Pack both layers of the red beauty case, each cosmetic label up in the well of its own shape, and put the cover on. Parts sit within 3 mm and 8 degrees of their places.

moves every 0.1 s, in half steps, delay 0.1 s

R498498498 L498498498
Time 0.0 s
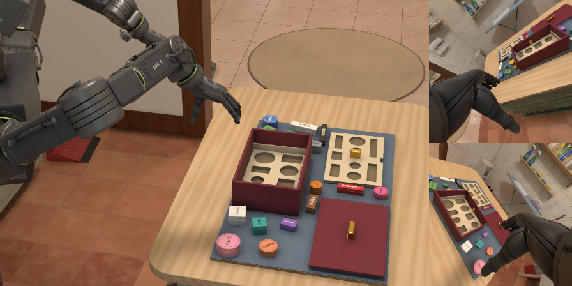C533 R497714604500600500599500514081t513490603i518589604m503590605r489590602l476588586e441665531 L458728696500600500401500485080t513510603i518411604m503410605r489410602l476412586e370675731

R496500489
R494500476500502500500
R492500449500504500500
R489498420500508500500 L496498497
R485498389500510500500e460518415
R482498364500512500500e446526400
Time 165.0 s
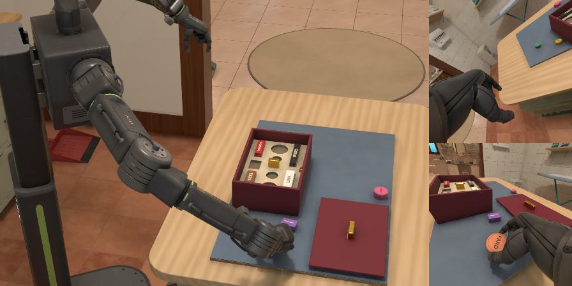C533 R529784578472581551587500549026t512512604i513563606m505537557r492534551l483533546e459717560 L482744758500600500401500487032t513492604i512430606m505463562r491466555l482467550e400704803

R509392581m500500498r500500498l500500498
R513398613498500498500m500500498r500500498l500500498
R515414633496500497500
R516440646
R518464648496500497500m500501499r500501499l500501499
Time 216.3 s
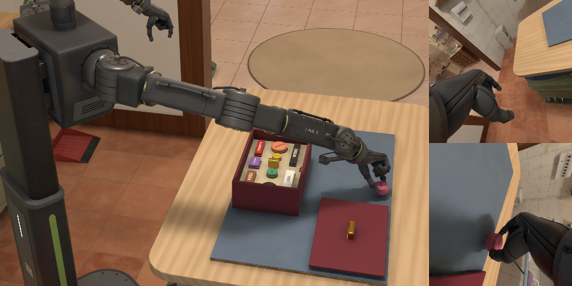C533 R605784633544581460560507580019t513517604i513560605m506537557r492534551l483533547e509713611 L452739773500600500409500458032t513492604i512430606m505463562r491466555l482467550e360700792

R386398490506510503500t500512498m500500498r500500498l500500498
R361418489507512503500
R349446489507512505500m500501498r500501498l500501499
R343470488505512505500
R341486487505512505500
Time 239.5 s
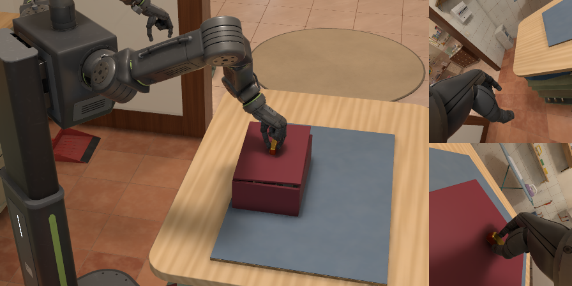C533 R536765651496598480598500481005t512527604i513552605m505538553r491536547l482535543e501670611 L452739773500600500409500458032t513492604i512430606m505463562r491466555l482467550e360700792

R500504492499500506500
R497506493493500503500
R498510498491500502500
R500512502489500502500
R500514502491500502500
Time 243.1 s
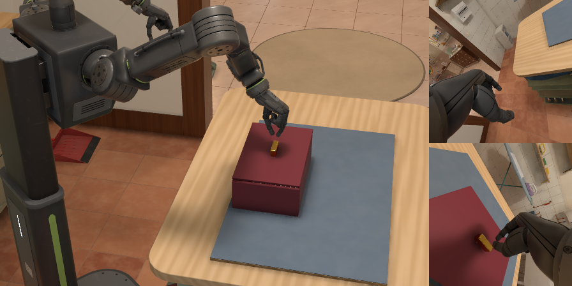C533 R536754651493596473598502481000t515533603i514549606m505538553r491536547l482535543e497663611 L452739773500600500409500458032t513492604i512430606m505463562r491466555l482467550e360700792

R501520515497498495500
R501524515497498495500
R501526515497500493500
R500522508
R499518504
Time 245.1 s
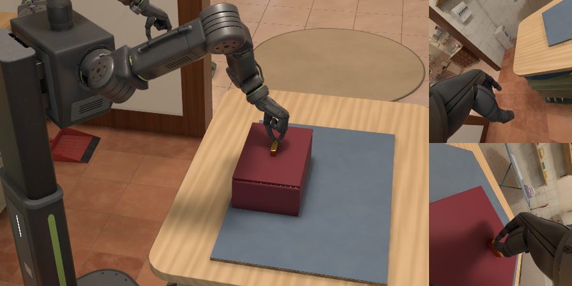C533 R537762655495595468598499481000t514532603i513548605m505538553r491536547l482535543e502667621 L451740774500600500409500458032t513492604i512430606m505463562r491466555l482467550e360700792

Rt502504499
R497502495i500501500
hold
R499500496
R499496496
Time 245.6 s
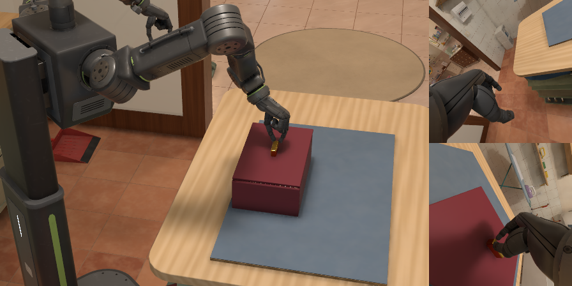C533 R537762655495595469598499482000t513532603i513551606m505538553r491536547l482535543e502667621 L451739774500600500409500458032t513492604i512430606m505463562r491466555l482467550e360700792

R499492496
R498482498
R498474498
R498468498
R498466498
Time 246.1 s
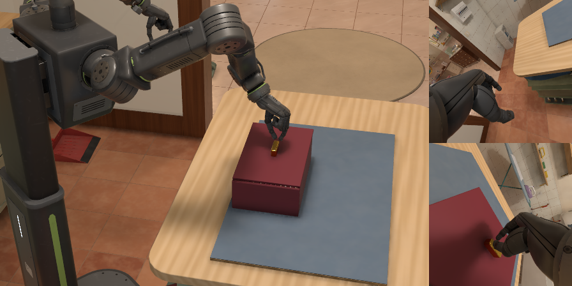C533 R538759655495595469598499482000t515535602i514551606m505538553r491536547l482535543e501666619 L452739774500600500409500458032t513492604i512430606m505463562r491466555l482467550e360700792

R498472500
R498480500
hold
hold
hold
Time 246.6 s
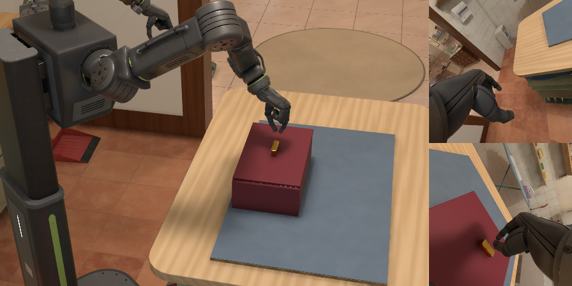C533 R538754655495595469598499481000t515535602i514551606m505538553r491536547l482535543e499663617 L452739774500600500409500458032t513492604i512430606m505463562r491466555l482467550e360700792

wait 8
R498504498494500501500
R498512498488500500500
R498522500484498499500
R496528501482498497500
R496526501482498497500
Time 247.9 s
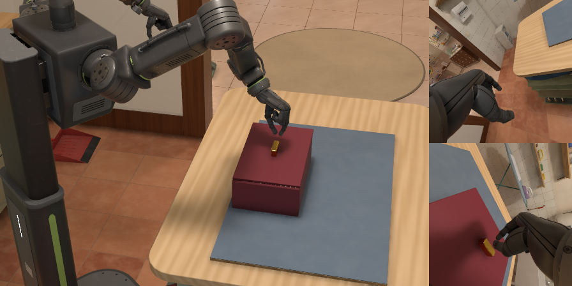C533 R537757655495592461598498482000t515535602i514551606m505538553r491536547l482535543e501664623 L452740774500600500409500458032t513492604i512430606m505463562r491466555l482467550e360700792

R496522499482500497500
R496520497488500500500
R496522499
R496518499
R494514499
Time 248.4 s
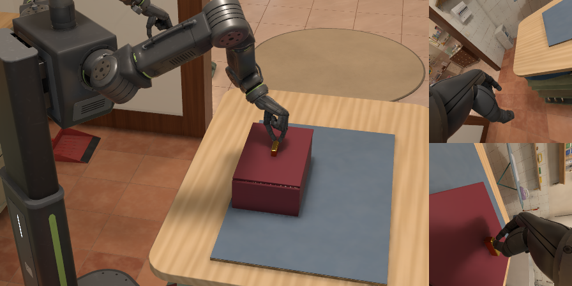C533 R537761655496588453598495483000t514535602i514551606m505538553r491536547l482535543e503666630 L452740774500600500409500458032t513492604i512430606m505463562r491466555l482467550e360700792

R499516496501500506500
R501518494502500511500t503498501
R504520491502500511500t504497502
R501522486500500508500t504498501
R501526486497500506500
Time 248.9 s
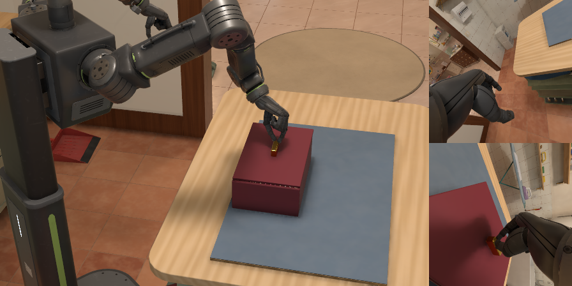C533 R537762655493588454599499483000t512537601i513551606m505538553r491536547l482535543e503667630 L451740774500600500409500458032t513492604i512430606m505463562r491466555l482467550e360700792

R502532490493500505500
R502534492491500506500
R501536494491500506500
Rt504498501
R502536492t505498501
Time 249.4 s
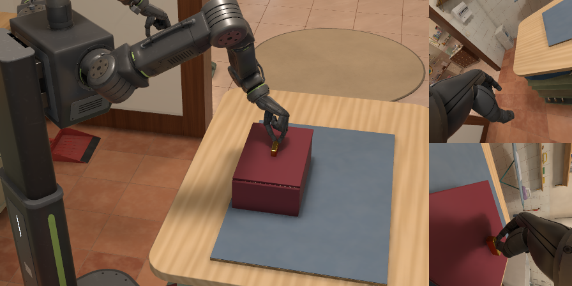C533 R537762655492585448599499483000t511537601i513551605m505538553r491536547l482535543e504668633 L451739774501600500409500458032t513492604i512430606m505463562r491466555l482467550e360700792

R507504497502500500500t504499501
hold
Rt504499501
Rt505501500
hold
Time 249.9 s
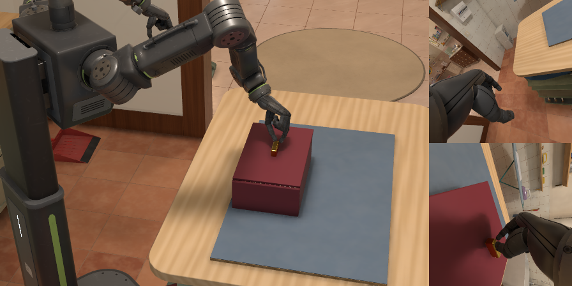C533 R538762656492585448599499483000t510534602i513551606m505538553r491536547l482535543e504668633 L452740774500600500409500458032t513492604i512430606m505463562r491466555l482467550e360700792

R497502495
R499502496
R501500496
R501498496
R498496498500500500500
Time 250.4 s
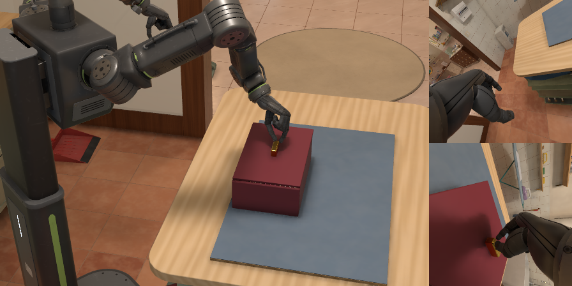C533 R538762655492585448599499483000t512535601i513551606m505538553r491536547l482535543e504668633 L452739774500600500409500458032t513492604i512430606m505463562r491466555l482467550e360700792

R498494498t501500500
R498490498t498499500i500501500 L498500498
R499486496502500500500t497498500i500502500
R497486495504502499500t498489502i499508500m500500503r500500501l500498502
R496492491511502498500t500483503i499511500m500500504r500498505l500498505
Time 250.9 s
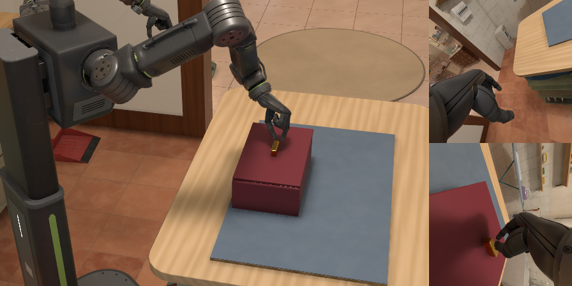C533 R538760655492586449599499483000t511533602i513554606m505538553r491536547l482534543e503666631 L452740774500600500409500458032t513492604i512430606m505463562r491466555l482467550e359700792

R494496487515504497500m500499507r500499504l500499503
R494498480521504496500t501490501r500498504l501500502
R492500478525506495500m500500504r500498503l501500501
R492500478525506495500m500500503
R494500480525506495500r500500502l500500501
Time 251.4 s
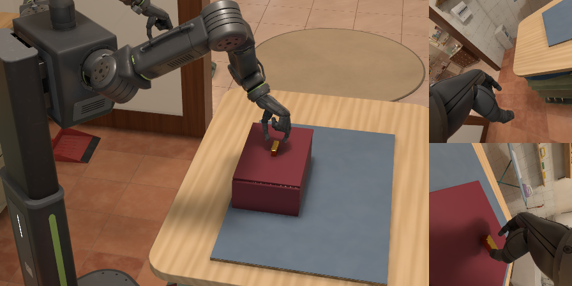C533 R537760652493593463598499479020t512517604i513563606m505537561r491533553l482533547e501666620 L452740774500600500409500458032t513492604i512430606m505463562r491466555l482467550e359700792

R493500482519506498500l500500501
R496500487515504499500l500500501
Rr500501501l500500501
Rl500500501
R498498500500500498500l500500501
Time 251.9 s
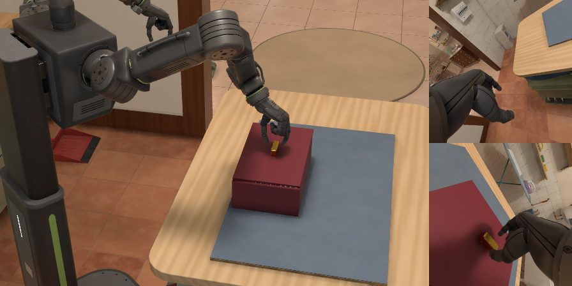C533 R536760650493596473597500477021t512517604i513563606m505537562r491534555l482533549e500667613 L452740774500600500409500458032t513492604i512430606m505463562r491466555l482467550e360700792

hold
Rl501500501
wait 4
R498500498
hold
hold
hold
R500512498
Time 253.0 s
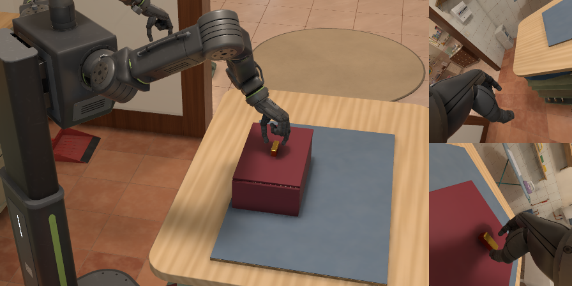C533 R536760650494596473597499477021t512517604i513563606m505537562r491534555l482533550e500667613 L452740774500600500409500458032t513492604i512430606m505463562r491466555l482467550e360700792

R500524498
R500528498
R500522500500502502500
R500514500
R498508500500500500500
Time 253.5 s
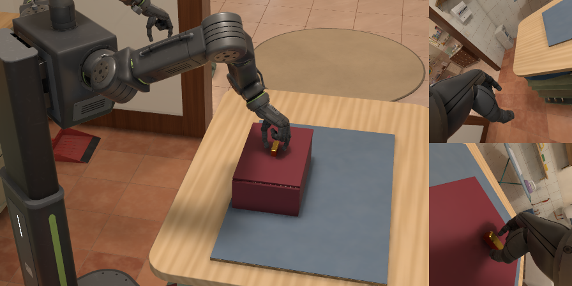C533 R537764650493596472597500476021t512517604i513563606m505537562r491534555l482533550e502669614 L452740774500600500409500458032t513492604i512430606m505463562r491466555l482467550e360700792

hold
hold
hold
R498500498t500502501i500496500
Rt500504501i500493500
Rt501505500
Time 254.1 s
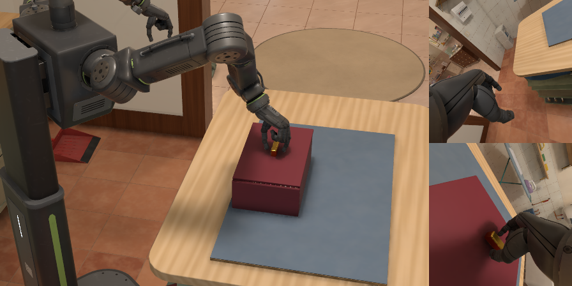C533 R537765650494596472597500477019t512517605i513561606m505537562r491534555l482533550e502670615 L452740774500600500409500458032t513492604i512430606m505463562r491466555l482467550e359700792

R498500500t500506500i500493500
Rt500506500i500493500
Ri501493500
Rt500505500i501493500
Ri500498499
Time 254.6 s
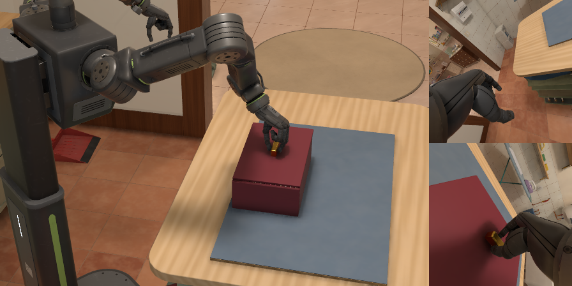C533 R537765650494596472597500477007t512525605i513552606m505537562r491534555l482533550e502670615 L452740774500600500409500458032t513492604i512430606m505463562r491466555l482467550e360700792

Rt501506498i501493497
Rt501510497i502489496m500500497r500500498l500500498
Rt501511496i502487496
R497498495t501511496r500500497
R497498493m500500497l501500498
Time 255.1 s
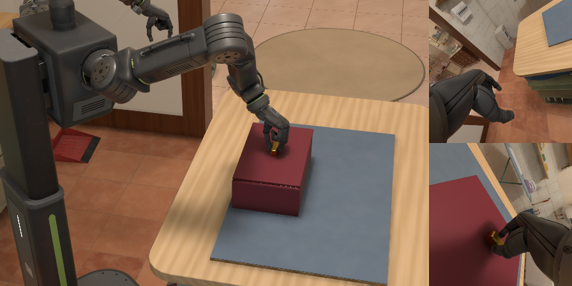C533 R537765650494596472597500477005t513526605i513550606m505537560r492534554l482533548e502670615 L452740774500600500409500458032t513492604i512430606m505463562r491466555l482467550e360700792

R496498489r500500498
R496498489500498500500i502489496m500500497r500500498l501500498
R496498491
R495498493t501512497m500500497r500500498l500500498
R497498495498500502500
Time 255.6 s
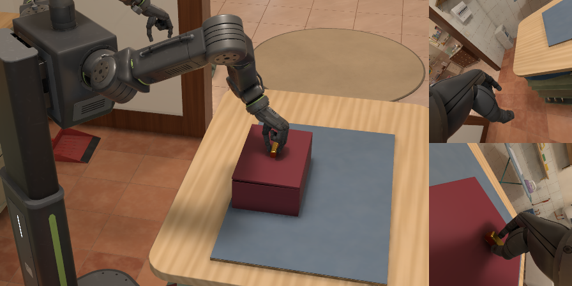C533 R536766648494596472597500477005t513526604i513549606m506537557r492534551l483533546e502670613 L452740774500600500409500458032t513492604i512430606m505463562r491466555l482467550e359700792

R498500500m500500498r500500498l500500498
R498502502496500501500
R498504502m500501498r500501498l500501499
R498502502
R500500502
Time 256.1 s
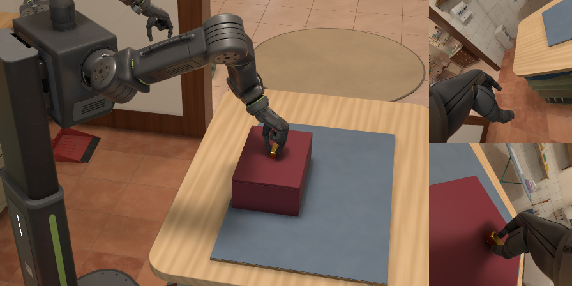C533 R536766648493595470597500478005t513526605i513549606m506537554r492534548l482533544e502670615 L452740774500600500409500458032t513492604i512430606m505463562r491466555l482467550e359700792

hold
hold
R498500500
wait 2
Rt501506498i501494498
Rt500499500i500499500
Ri500501500
Rt500498500i500501500
Rt500498500i500502500
Rt500497500i499503500
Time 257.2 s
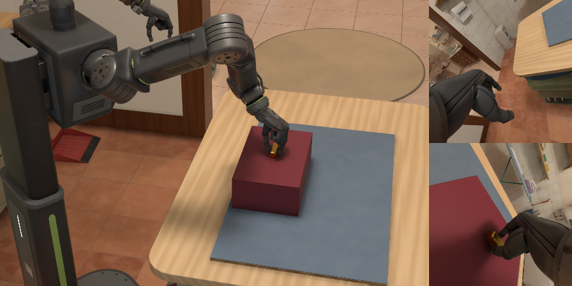C533 R536767649493595470597500478009t513523605i513551606m506538553r492534548l482534543e503670615 L452740774500600500409500458032t513492604i512430606m505463562r491466555l482467550e360700792

Rt500493500i499509500m500499504r500500502l500499502
Rt500496500m500499503r500499503l500499504
Rm500499506
Rm500500504r500500505
Rm500500505r500500504l500500501
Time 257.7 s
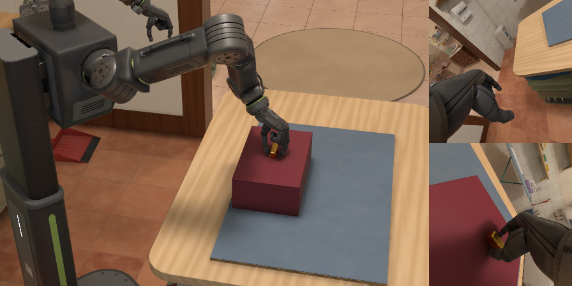C533 R536767649493595470597500478018t512518605i512561606m506537558r492534551l482533547e503670615 L452740774500600500409500458032t513492604i512430606m505463562r491466555l482467550e359700792

Rm500500504l500500501
R498494500r500500502l500500501
R498484498l500500501
R498466498l501500502
R500444498
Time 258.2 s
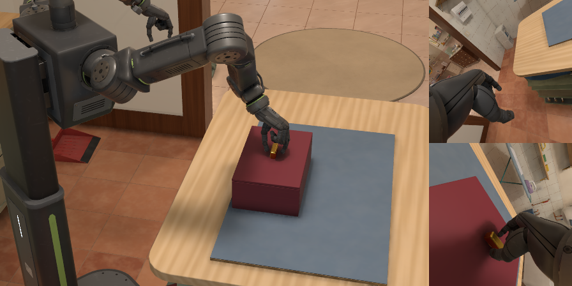C533 R536765649493595470597500478018t512518605i512561606m506537562r492534555l482533548e502670615 L452740774500600500409500458032t513492604i512430606m505463562r491466555l482467550e360700792

R509422496
R526406493
R545402488
R564408484
R567428482
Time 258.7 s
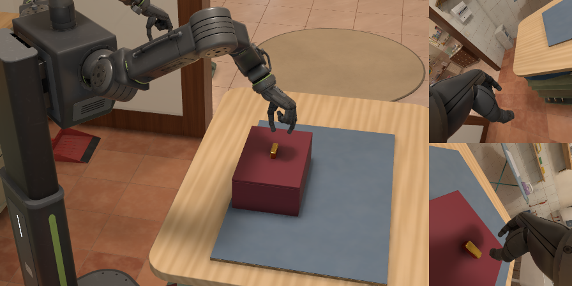C533 R543746647493595471597500478018t512518605i512561606m506537562r492534555l482533550e495662607 L452740774500600500409500458032t513492604i512430606m505463562r491466555l482467550e359700792

R554450484498500500500
R534472490
R515486495
hold
hold
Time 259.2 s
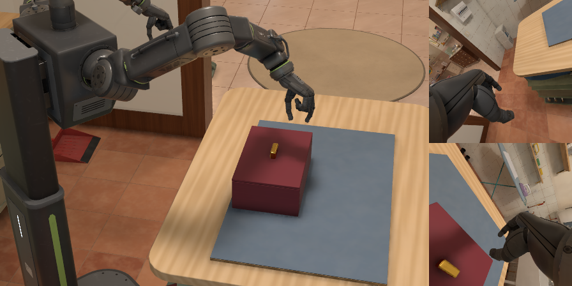C533 R551739645492595470597501477018t512518605i512561606m506537562r492534555l482533550e494661606 L452740774500600500409500458032t513492604i512430606m505463562r491466555l482467550e360700792

hold
hold
hold
hold
hold
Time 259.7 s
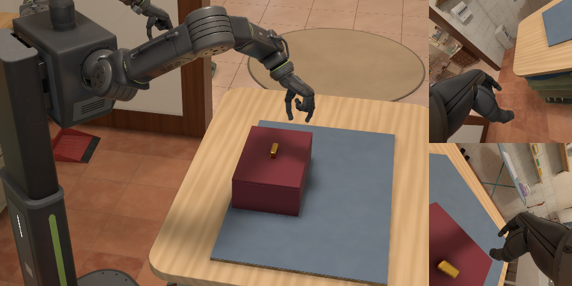C533 R551739645493595470597500478018t512518605i512561606m506537562r492534555l482533550e494661606 L452740774500600500409500458032t513492604i512430606m505463562r491466555l482467550e360700792

hold
hold
hold
hold
hold
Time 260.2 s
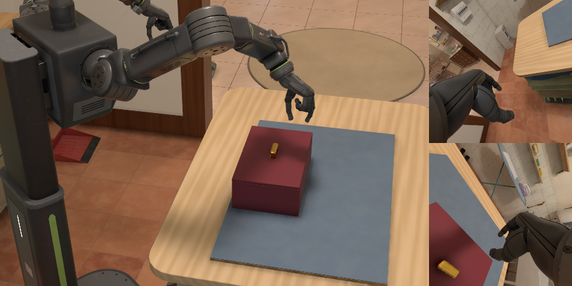C533 R551739645493595470597500478018t512518605i512561606m506537562r492534555l482533550e494661606 L452740774500600500409500458032t513492604i512430606m505463562r491466555l482467550e360700792

done
